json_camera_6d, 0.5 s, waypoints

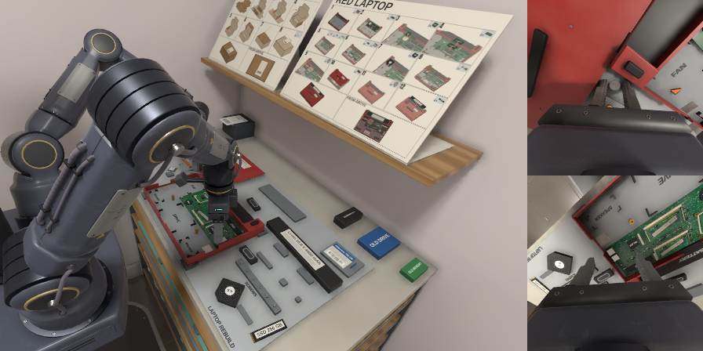R -118 133 756, -9 82 56, -12 -57 81, 75. L -238 -17 1070, -10 83 55, -41 47 -78, 27. Base. Camera 620, 10 -83 -55
{"right": {"position": [-0.118, 0.133, 0.756], "rotation": [-0.988, -0.009, -0.153, -0.121, -0.567, 0.815], "gripper": 0.075}, "left": {"position": [-0.238, -0.017, 1.070], "rotation": [0.908, 0.306, -0.287, -0.407, 0.473, -0.782], "gripper": 0.027}, "base": [0.000, 0.000, 0.000]}

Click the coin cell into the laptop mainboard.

{"right": {"position": [-0.058, 0.199, 0.667], "rotation": [-0.890, -0.320, 0.326, 0.447, -0.461, 0.766], "gripper": 0.075}, "left": {"position": [-0.238, -0.016, 1.070], "rotation": [0.908, 0.300, -0.291, -0.407, 0.477, -0.779], "gripper": 0.020}, "base": [0.000, 0.000, -0.001]}
